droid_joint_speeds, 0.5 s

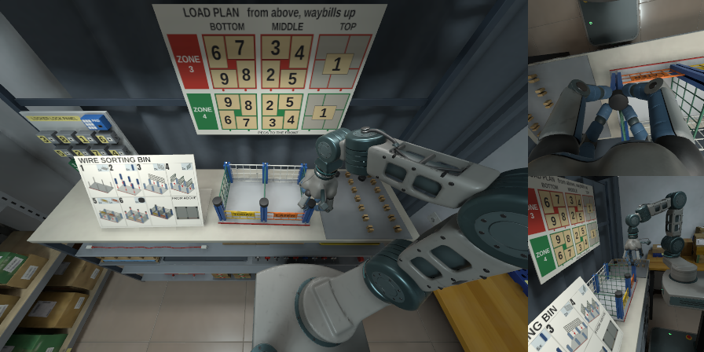R joints 68 -101 -7 121 0 66 -3, 358 -1 1012, 0 0 -100, 80 59 0, 32, tips 0 -22 156, 28 0 157, 0 28 157, -23 0 156. Torso joints 583. Base. Camera 17 165 1551, 65 2 -76, 2 -100 0

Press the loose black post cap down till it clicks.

[-0.03, 0.01, -0.03, -0.06, 0.00, 0.09, 0.02, 0.78, 0.000, -0.006, 0.002, -0.003, 0.000, 0.000, 0.000, -0.003, 0.000, -0.003, 0.000, 0.002, 0.000, 0.000, 0.000, 0.000]
